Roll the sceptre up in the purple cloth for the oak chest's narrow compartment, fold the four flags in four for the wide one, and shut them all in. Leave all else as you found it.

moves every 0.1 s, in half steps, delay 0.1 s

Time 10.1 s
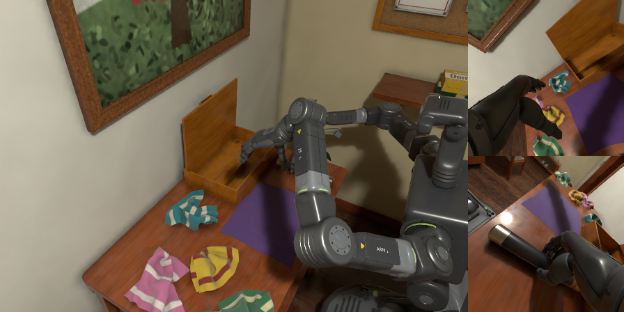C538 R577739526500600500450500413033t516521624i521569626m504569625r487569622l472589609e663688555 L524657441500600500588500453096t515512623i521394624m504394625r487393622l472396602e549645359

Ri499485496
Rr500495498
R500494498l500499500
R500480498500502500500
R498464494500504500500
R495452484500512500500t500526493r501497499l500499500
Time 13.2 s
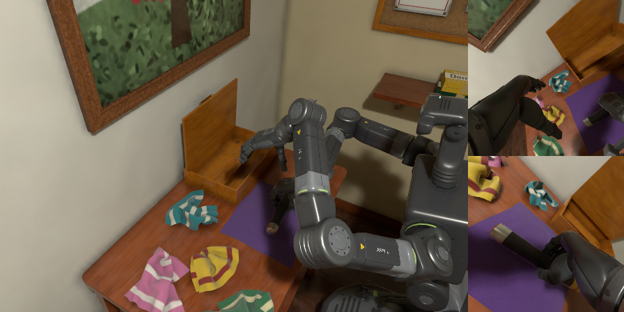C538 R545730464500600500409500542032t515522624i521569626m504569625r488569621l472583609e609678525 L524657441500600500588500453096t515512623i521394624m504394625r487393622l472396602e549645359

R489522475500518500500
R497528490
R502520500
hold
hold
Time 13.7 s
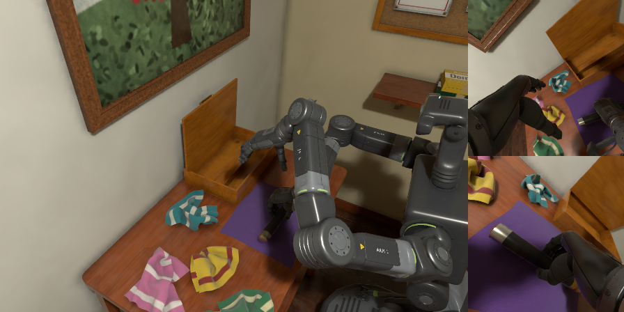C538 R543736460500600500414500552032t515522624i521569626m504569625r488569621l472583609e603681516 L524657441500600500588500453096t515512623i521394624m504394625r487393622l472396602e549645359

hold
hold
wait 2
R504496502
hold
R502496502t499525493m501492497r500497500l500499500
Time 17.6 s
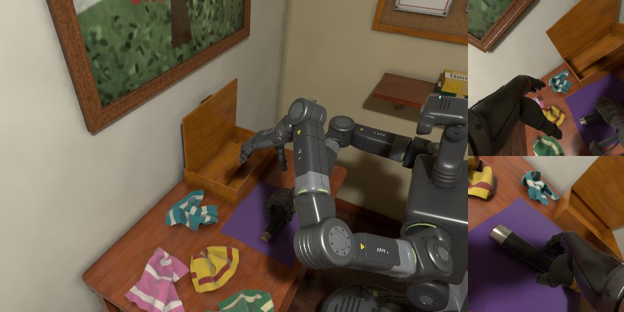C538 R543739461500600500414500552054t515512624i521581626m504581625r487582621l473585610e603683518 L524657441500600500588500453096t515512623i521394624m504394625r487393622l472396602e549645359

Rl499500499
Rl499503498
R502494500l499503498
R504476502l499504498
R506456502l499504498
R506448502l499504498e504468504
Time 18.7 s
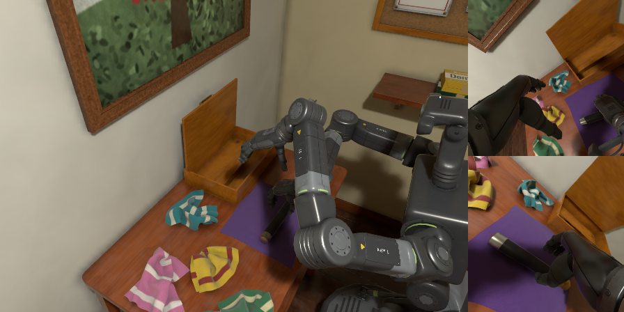C538 R544728461500600500414500552054t515512624i521581626m504581625r487582621l473581611e604676518 L524657441500600500588500453096t515512623i521394624m504394625r487393622l472396602e549645359

R504498502t500503500i500497500m500497500r500497500l499507498 L504500500t500498501i500502501m500503500r500503500l500502501
R512498505500498500500t500508500i500492500m500492500r500492500l499502498 L508516495500502500500t500492501i500508501m500508500r500509500l500506503
R522498507500496500500t500501500i500499500m500498500r500494500l499496498 L515538487500504500500t500489501i500511501m500512500r500512500l500508504
R535498512500494500500t501512498i500494499m500497499r500494500l499492498 L521564477500508500500t500488500i500513500m500512500r500512500
R545498515500492500500t500501500i500497500m500498500r500499500l500504499 L526580470500510500500t500488500i500511500m500512500r500512500l500504502
R549498517500492500500t500504500i500495500m500495500r500495500l500502500 L528590466500510500500t500487500i500512500m500512500r500512500l501507503
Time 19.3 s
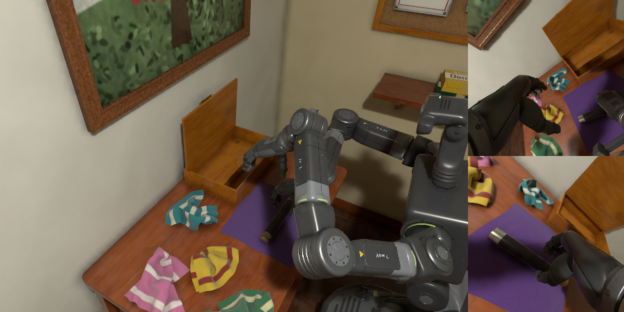C538 R548728463500600500413500549045t515517624i521577626m504577625r487575621l472577609e606677521 L526665438500600500587500450080t515501624i521406625m504405625r488405622l472403606e548650354

R549498517500492500500t499502501i500496500l500496500 L528592468500510500500t500486500i500512500m500512500r500512500l501512503
R549498517500492500500m500496500l500493500 L528592468500512500500t500487500i500512500m500512500r500512500l500516502e509548444
R547498517500492500500t501513497i500492498m500497499l500493500e528494532 L528592468500512500500t500489500i500512500m500512500r500512500l500513501e516544443
R549496519500492500500t500501500i500499500m500499500l500499500e530492530 L528592466500510500500t500491500i500505500m500510500r500507500l500510500
R549498517500492500500t501509498i500496500m500498500l500498500 L528590468500510500500t500498500i500505500m500505500r500505500l500504500
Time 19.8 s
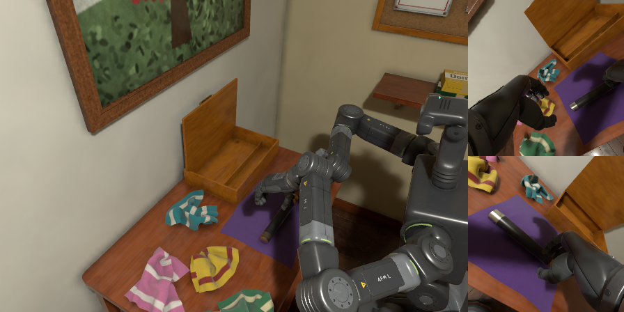C538 R560728467500600500410500543030t515525624i521569625m504571625r487570621l472575609e613677530 L533690429500600500581500442043t515482624i521424626m504423625r488424622l472420609e549663338

R545500517500492498500t499495501i500503501m500500501 L528590468500510500500t500498500i500503500m500503500r500503500l500503500
R541504515500492498500 L528592472500510500500i500502500l500503500
R535510510500494500500 L531592486500508500500t501487498i500507499m500504499
R530518506 L534592504t500499500i500501500m500501500
R520524503 L537588520500502500500t500491498i500506499m500503499
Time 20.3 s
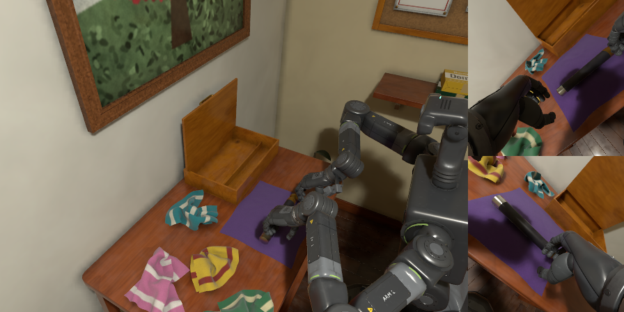C538 R571729471500600500407500536030t515525624i521569625m504570625r487570621l472573609e621677537 L540715422500600500576501435031t515476624i521430625m504430625r488429622l473427610e555675327

R512530501 L536586528t499505501i500497501m500499501e478524535
R508526498 L530568528i500498500m500499500
R508518498 L525548520
R506508498 L515526509m500499500
L506506502500500500500
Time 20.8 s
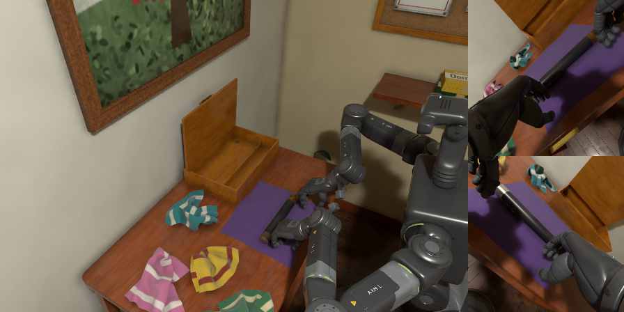C538 R574736471500600500407500536031t515524624i521570625m504570625r487570621l472573609e621681538 L548735427500600500575500434030t515476624i521431625m504431625r488429622l473427610e550682333

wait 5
L502496500
hold
hold
hold
R502502500 L502500502
R502506500 L502504502
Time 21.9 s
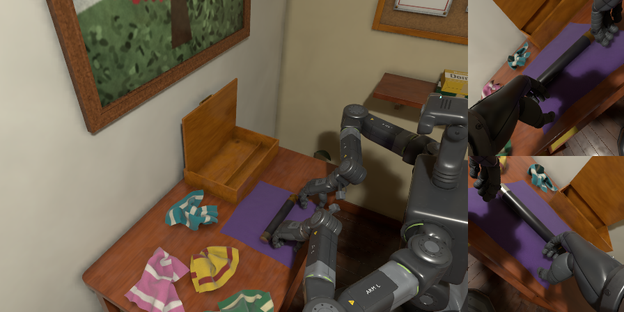C538 R574736471500600500407500536031t515524624i521570625m504570625r487570621l472573609e621682538 L549736428500600500575500434031t515476624i521430625m504430625r488429622l473427610e550683334

R502510500500498502500 L504510502
R502512500 L504512500502500502500
R504514502500500502500 L502514500
R502512500 L502514500502500502500
R502510500502500502500 L502510502
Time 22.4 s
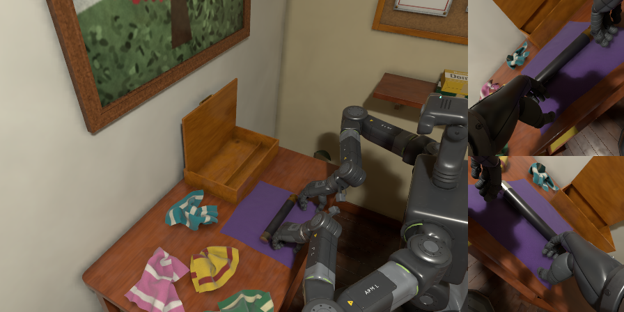C538 R574739471499600500407499536031t515524624i521570625m504570625r487570621l472573609e621684538 L549739428499600501575501434031t515476624i521430625m504430625r488429622l473427610e550684334

R502508500502500502500 L502506502
L502502500500500502500
hold
hold
R502500500e500494502 L502500500
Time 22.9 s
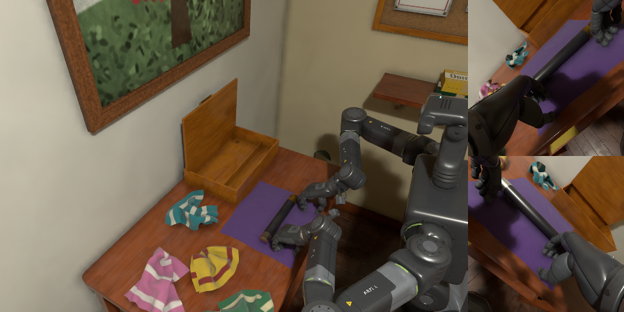C538 R574741471498600501407498536031t515524624i521570625m504570625r487570621l472573609e621685537 L548741428498600502575503434031t515476624i521430625m504430625r488429622l473427610e550685334

R502502500 L502502502
hold
hold
hold
R502500500 L502498500
R502502500 L502500500
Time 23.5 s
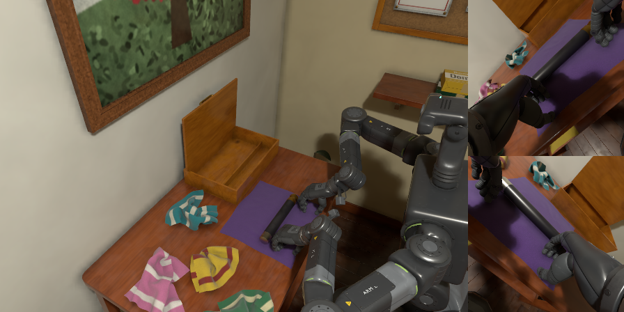C538 R574741471498600501407498536031t515524624i521570625m504570625r487570621l472573609e621684537 L548741428498600502575503434031t515476624i521430625m504430625r488429622l473427610e550686334

hold
L502500500
hold
Rt501499501
Rt501502501i500498500m500497500r500498500l500498500 Lt500497500i500502500m500503500r500503500l500502500
Rt500504500i500495500m500495500r500495500l500495500 Lt500495500i500504500m500505500r500505500l500504500
Rt500505500m500495500 Lt500495500i500504500m500505500r500505500
Rt500506500i500495500m500495500r500495500l500495500 Lt500495500i500504500m500505500r500505500l500505500
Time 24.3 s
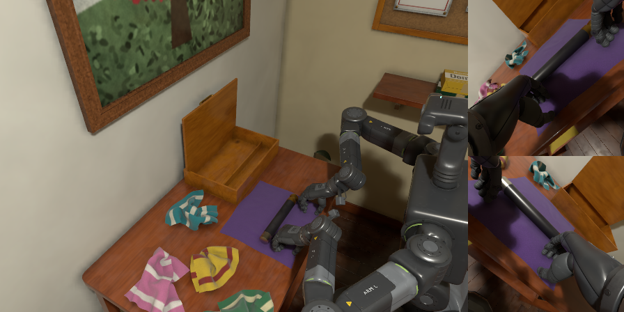C538 R574742471498600501407498536026t515526625i521567625m504567625r487567621l472570609e621685537 L548742428498600502575503434025t515474624i521433625m504434625r488433622l473430610e550686334

R502500502i500495500m500495500r500495500l500494500 Lt500495500i500504500m500505500r500505500l500505500
Rt501505500i500495500m500495500l500494500 Lt500495500i500504500m500505500r500505500l500506500
Rt500506500i500495500m500495500r500495500l501494500 Lt500495500i500504500m500505500r500505500l500506500
Rt500506500i500495500m500495500r500495500l501494500 Lt500495500i500504500m500505500r500505500l500506500
Rt500506500i500495500m500495500l500494500 Lt500495500i500504500m500505500r500505500l500506500
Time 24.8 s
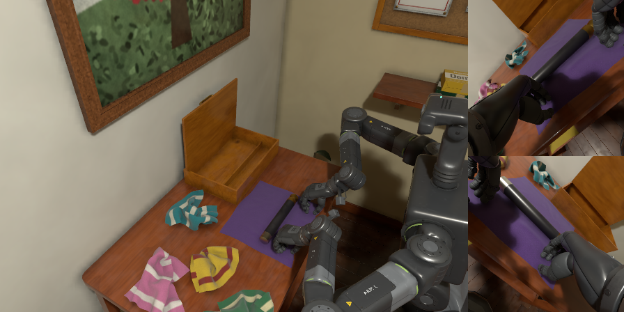C538 R574742471498600501407498536013t515532625i521559625m504560626r487560621l472561610e621685537 L548742428498600502575503434013t515468625i521439625m504441625r488440622l472438610e550686334

Rt500507499i500495500m500495500r500495500l500494500 Lt500494500i500505500m500505500r500505500l500506500
Rt500507499i500495500m500494500r500495500l500494500 Lt500494500i500505500m500505500r500505500l500506500
Rt500507500i500494500m500494500r500495500l500494500 Lt501494500i500505500m500505500r500505500l500506499
Rt500505500i500494500m500494500r500495500l500494500 Lt501494500i500505500m500505500r500505500l500506499
Rt500506500i500494499m500494500r500495500 Lt500493500i500505500m500506500r500506500l500505500
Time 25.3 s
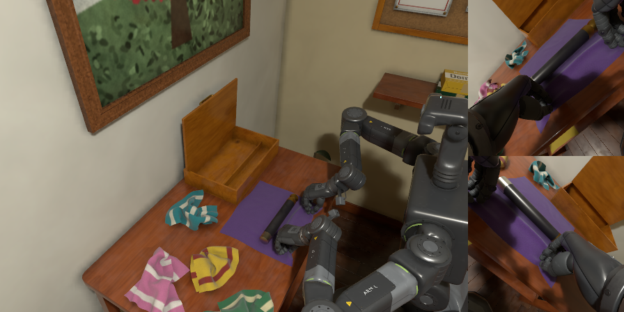C538 R574742471498600501407498536000t515540625i521552626m504552626r487553622l472552610e621685537 L548742428498600502575503434000t515461625i521446626m504448626r488448622l472447609e550686334

Rt500507499r500495500 Lt500493499i500506499
Rt501510497i499495499m500497498r500496500 Lt500493499i500506499
Rt503526489i498486494m500492495 Lt502480493i499510496m501507496
Rt505538479i497479490m501488493 Lt504465484i498517492m501511494
Rt506541476i498477488m501487492 Lt506453474i497523488m501514491
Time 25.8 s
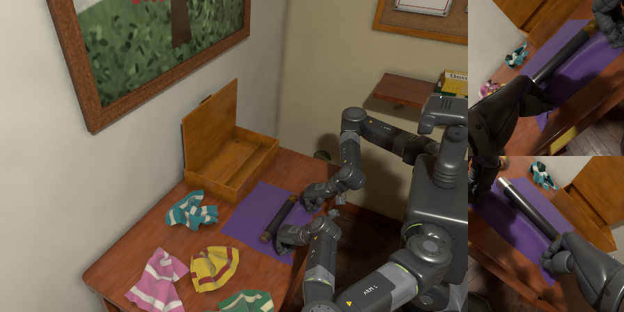C538 R574742471498600501407497536000t514543625i520549625m503549626r487547622l472549610e621685537 L548741428498600502575503434000t515459626i521451625m504451627r488453622l472451610e550686334

Lm501514492
Rt508533480m502490494 Lt507459477
Rm501489494
hold
hold
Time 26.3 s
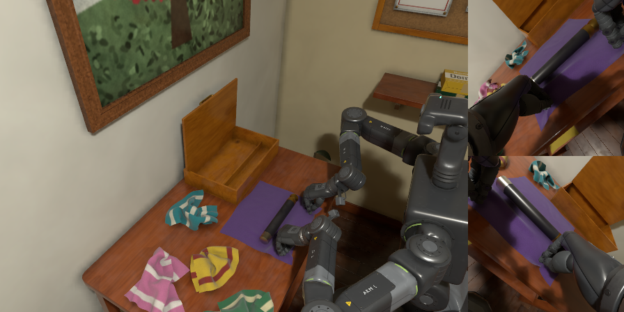C538 R574742471498600501407498536000t513550622i521547625m504548625r487547622l472549610e621685537 L548742428498600502575503434000t514452624i522449626m505453625r488453622l472451610e550686334

Rt507532480i497480489
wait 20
R502494500 L502494500
R502490500 L502490500
R500484502 L502484502
R500480502 L500480502
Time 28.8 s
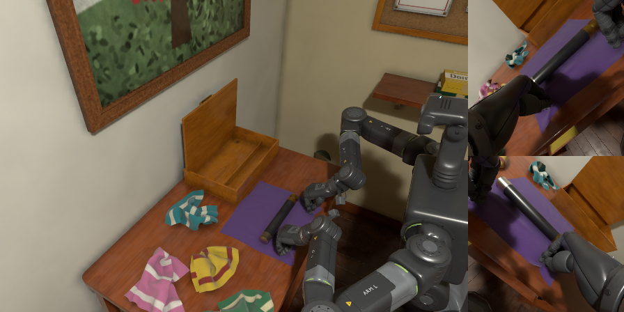C538 R574741471498600501407498536000t513551622i522547625m503548625r487547622l472549610e621684537 L548741428498600502575503434000t514452624i522449626m505453625r488453622l472451610e550686334

R500482502 L500480502
R502486500 L502486500
Rt501492502i500503501m501502500r500504500l500502500 L502492500t501505500i499501499m499497500r500496500l500496500
Ri501504502l500504500
Rt500492501m500502501
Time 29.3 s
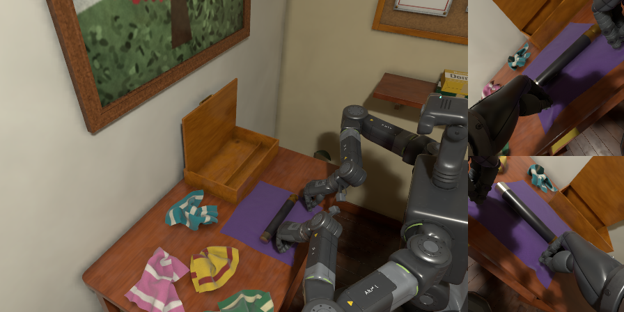C538 R574738471498600501407498536000t513551622i522548625m503548625r487547622l472549610e621682538 L548738428498600502575503434000t514452624i522448626m505453625r488452622l472451610e550684334

Rt501501498i500498499m499500500 Lt501494497i499506498m500500499
Rt500496500i501500500m499502501 Lt501488495i499508497m500501499
Rt499496500i501502500 Lt501494498i500505499m499500500
Rt499497500 Lt500499499i500503499m499499500
Li500503499
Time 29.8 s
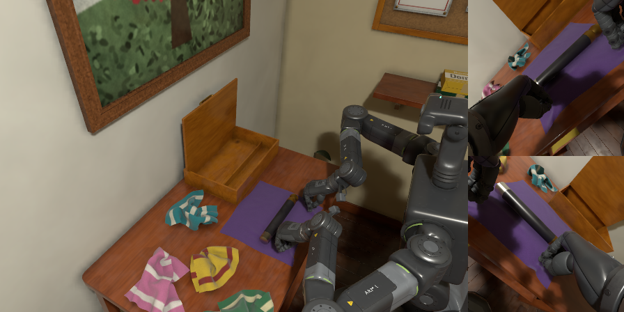C538 R574738471498600501407498536000t513548621i523548625m503548625r487551622l472553610e621683538 L548738428498600502575503434000t514455623i522448626m504451625r488449622l472447610e550684334

Rt499498500i501503501 Lt500500499i499502499m500499500
Ri502504501m499503502 Lt500499499i500499500m500499501
Rt498497500 Lt501497499i500499500
Lt501496499
Rm499504502 Lm501501500
Ri502505502 Lt501496499
Rt498498500 Lt501497499
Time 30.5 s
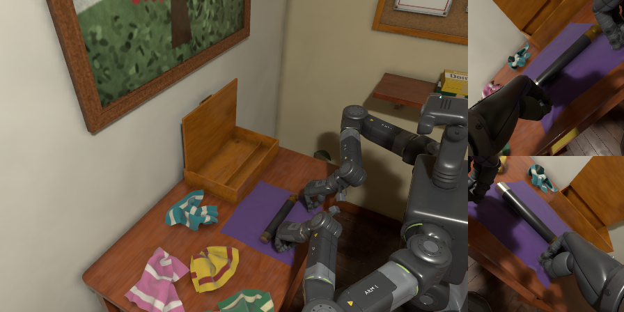C538 R574738471498600501407498536000t513546620i523547625m503549625r487551622l472553610e621683538 L548738428498600502575503434000t513459624i522451625m503450626r488449622l472447610e550684334

Li500498500m500501499
hold
Rt499508497i499496499m500497499
Rt501522489i498488495m501493496
Rt503532481i496481491m501490494
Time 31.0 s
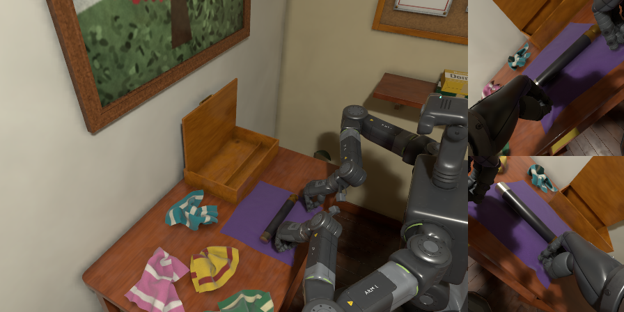C538 R574738471498600501407498536000t511547620i525549625m501552627r487551622l472553610e621683538 L548738428498600502575503434000t513459624i521451625m504450625r488449622l472447610e550684334

Rt502524486i496488494m502490495
Rt500507496i499497498m501494497
Rt499496503i504500500m501497499
Rt499488507i505505502m501498499
Rt497483509i503509503m501501500
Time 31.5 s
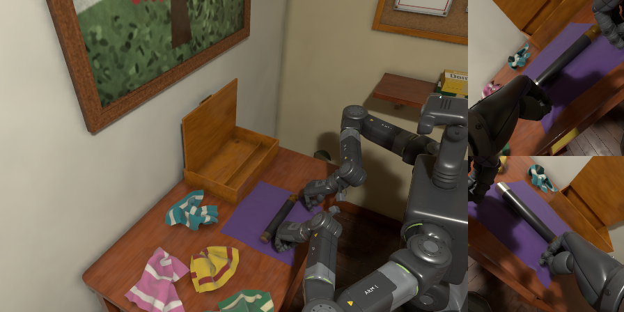C538 R574738471498600501407498536000t512561614i522542622m501551626r487551622l472553610e621683538 L548738428498600502575503434000t513459624i521451625m504450625r488449622l472447610e550684334

Rm501501500 Li501498501
Rt496485507
hold
hold
Lt500497499
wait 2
Lt500497499i499501500
hold
Lt500496499
Rt495487504i502502500m499501500r500501500l500501500 Lt500497499l500499500
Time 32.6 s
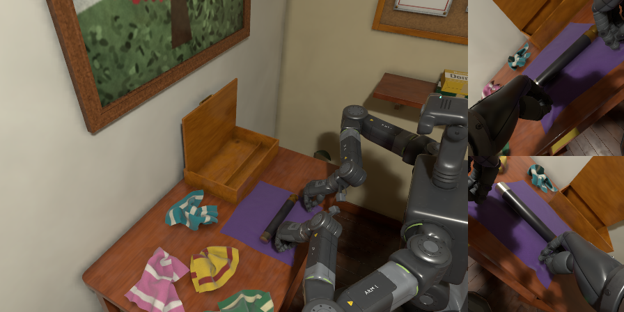C538 R574738471498600501407498536000t513556618i524549624m502551626r487551622l472553610e621683538 L548738428498600502575503434000t513458623i522449626m504450625r488449622l472447610e550684334

R500498502t495478506i502509502m499509501r500509501l499508501 L502498502t500506501i501493501m500493501r499492501l499492501
R500498502500502500500t494464506i502524503m499519502r500521501l499521501 L500498502t500521502i502480502m499477503r499479501l499480501
R498500502t495462505i501530502m499529502r498528501l500524500 L498500502500498500500t500530501i501475501m500476501r500476500l500476500
R498500502500502500500t500472501i500521500m500519501r500518500 L498500502i499478499m501482499r501478499l501479499
R498500504500502500500t502486500i499513499m500512499r501507499l501510499 L498500504500496500500t501514499i498486498m501488498l501488499
R500500504500504500500t503494500i498505499m502506499r501504499l501507499 L498500504l501494499
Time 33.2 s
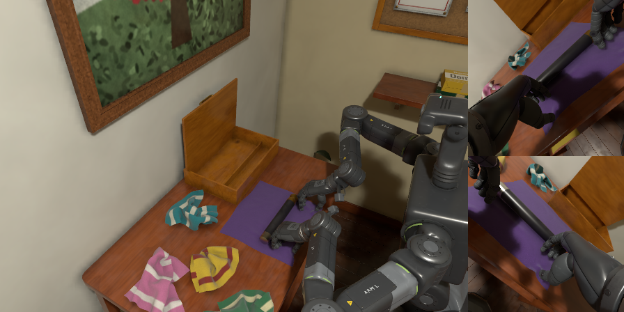C538 R573738471498600501407498537044t508517624i526577627m501576627r486577623l472576610e621683537 L547738429498600502576503435042t513483625i523426627m503427627r487425622l471424610e549684334

R498500502t503499500i497502499m502504498 L498500502500498500500
R498500502500502500500i497500499m502502499 L498500502500498500500t501500500
R498500502500502500500t502501500 L498500502500496500500l500499500
R498500504t502501500i498500500 Lt501499500i500501500
R498500504500504500500 L498498502500498500500
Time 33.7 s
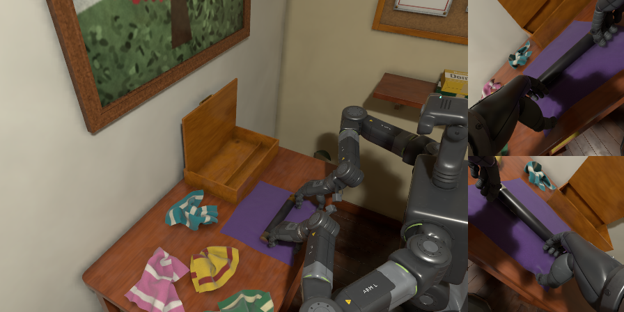C538 R572739472498600501408498539054t512512624i523581625m503581626r487580622l473583609e620683537 L546739429498600502578502437053t514488624i521419626m504420626r488419622l472418609e549685335

R498500504 L498500504500498500500
R498502502m500499500 L498500504500496500500
R498502504500502500500t501500500 L498500502
Rm501500499 L498500502
R500500502498502500500
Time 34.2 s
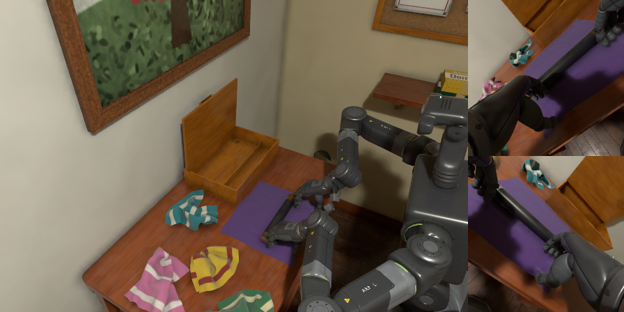C538 R571739473498600501409498541053t514513624i521581625m503580625r487581622l473583609e620684537 L545739430498600502579502439052t515487624i521420626m504420626r488419622l472417609e548685336

Rm501501500 L500498502498498500500
hold
L502498500500500500500
hold
Rm500501500 Lm500500499
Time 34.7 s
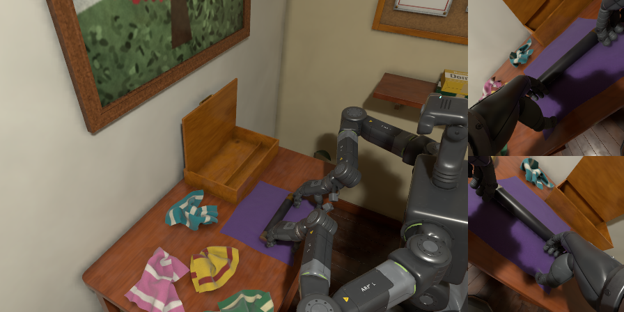C538 R571739473499600501409498542053t514513624i521581625m505580625r487581622l473583609e620684537 L545739430498600501580502440052t515487624i521420626m504420626r488419622l472417609e548685337

hold
hold
R502502500m499500500 L502500502
R502504500 L502502502m500500501
R502508500 L502508500
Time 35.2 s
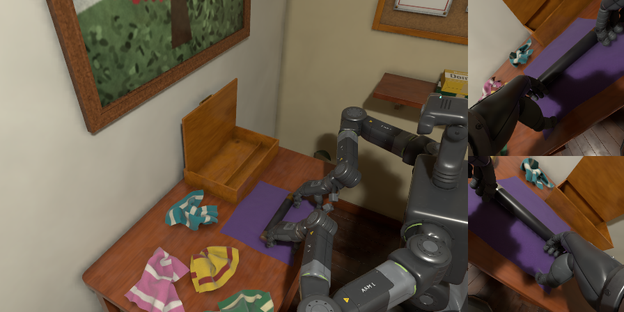C538 R571740473498600501409498542053t514513624i521581625m504580625r487581622l473583609e620684537 L545740430499600501580502440052t515487624i521420626m504420625r488419622l472417609e548685337

R502510500m500501500 L502510500e500500504
R502510500 L502508500e500500502
R502508500 L502504502m500499500e498498502
Re498496500 L502502500
hold
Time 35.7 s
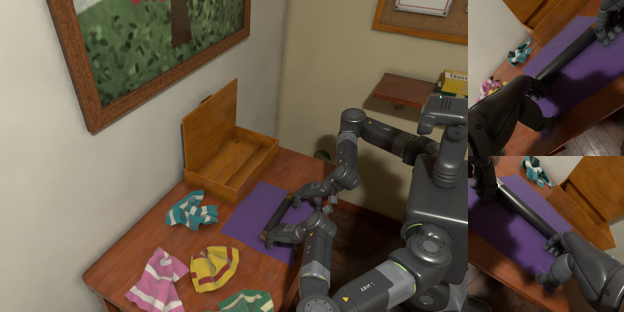C538 R571742473498600500409498542053t514513624i521581625m504581625r487581622l473583609e620686537 L545742430498600501580502440052t515487624i521420626m504420626r488419622l472417609e548685337

Rt501501501
hold
Rt501503501i500497500m500498500r500497500l500498500 Lt500497500i500503500m500503500r500503500l500502500
R500502502t501509500i500492500m500492500r500491500l500492500 Lt500491500i500509500m500509500r500509500l500508500
Rt501512500i500488500m500488500r500488500l500489500 Lt500488500i500512500m500512500r500512500l500511500
Rt501512500i500488500m500488500r500489500l500489500 Lt500488500i500512500m500512500r500511500l500511500
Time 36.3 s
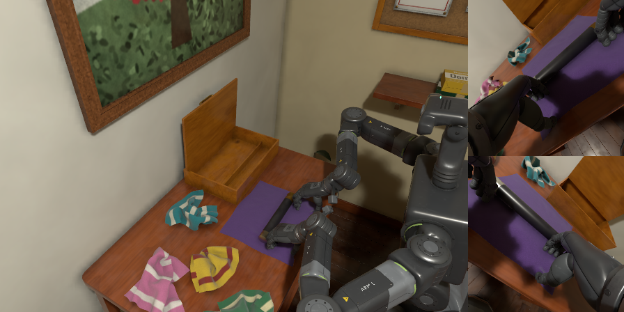C538 R571742473499600500409499542049t514514625i521578625m504578625r487578622l472580609e620685537 L545742430499600501580502440048t515486624i521423626m504422626r488422622l472420609e548685337

R502502502t501510500i500495500m500495500l500496500 L500500502t501491500i500507500m500506500r500506500l500504500
Rt500504500i500496500m500496500l500496500 Lt501497500m500503500r500503500l500504500
Rt500505500 Lt501497500
Rt501508498i499495499m500497499r500495500l500493500 Lt501494499i500506499m500503499r500505500l500507500
Rt500503499i500499500m500499500r501500500l500499500 Lt502481495i499512497m500507498r500508500l500509500
